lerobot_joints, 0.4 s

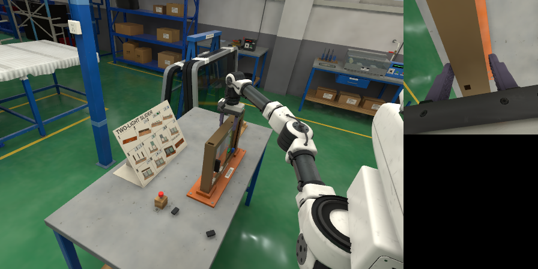R joints 74 100 -84 44 -87 101 -120, 664 -532 281, 0 0 -100, 100 2 0, 55. Torso joints 686. Base. Camera 385 377 804, 35 -78 -53, -89 -46 9
{"j1.pos": 73.8, "j2.pos": 100.0, "j3.pos": -84.1, "j4.pos": 44.1, "j5.pos": -87.2, "j6.pos": 101.2, "j7.pos": -120.3, "grip.pos": 50, "t1.pos": 686.2, "forward.pos": 0.0, "left.pos": 0.0, "turn_left.pos": 0.0}

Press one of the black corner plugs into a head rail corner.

{"j1.pos": 73.1, "j2.pos": 101.7, "j3.pos": -83.7, "j4.pos": 42.6, "j5.pos": -86.6, "j6.pos": 102.8, "j7.pos": -120.7, "grip.pos": 50, "t1.pos": 686.3, "forward.pos": 0.0, "left.pos": -0.1, "turn_left.pos": 0.0}
